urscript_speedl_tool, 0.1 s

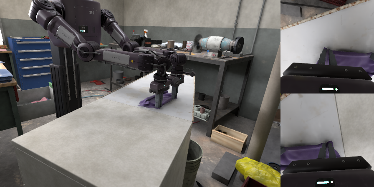R 106 345 798, 0 100 0, -62 0 -79, 9. L 209 345 931, 0 100 0, -62 0 -79, 10. Base. Camera 1160, 1 34 94, 100 -4 0

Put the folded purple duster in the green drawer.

speedl(in_tool([0.001, -0.001, -0.003, -0.03, -0.01, -0.03]), a=5) # right
rq_move(237) # right
speedl(in_tool([0.000, 0.000, 0.000, 0.00, 0.00, 0.00]), a=5) # left
rq_move(234) # left
set_base([0.000, 0.000, 0.00])
